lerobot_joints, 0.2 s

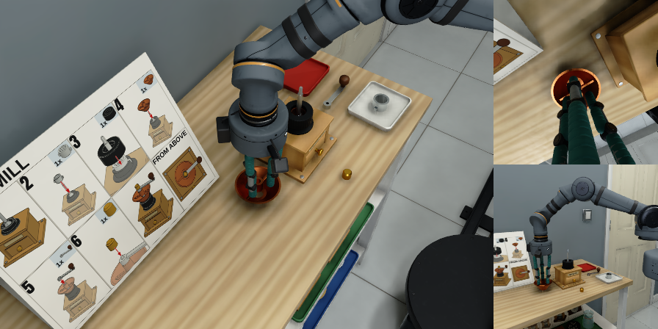R joints -23 -21 60 70 -16 58 18, 540 382 48, 0 -1 -100, 18 -98 1, 34. Torso joints 777. Camera 220 864 864, 35 -49 -80, -82 -58 -1
{"j1.pos": -23.0, "j2.pos": -20.9, "j3.pos": 59.9, "j4.pos": 70.5, "j5.pos": -15.9, "j6.pos": 58.3, "j7.pos": 18.1, "grip.pos": 26, "t1.pos": 777.3}

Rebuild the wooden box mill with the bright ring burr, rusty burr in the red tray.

{"j1.pos": -23.1, "j2.pos": -20.8, "j3.pos": 58.0, "j4.pos": 70.8, "j5.pos": -16.5, "j6.pos": 60.2, "j7.pos": 18.0, "grip.pos": 56, "t1.pos": 777.3}
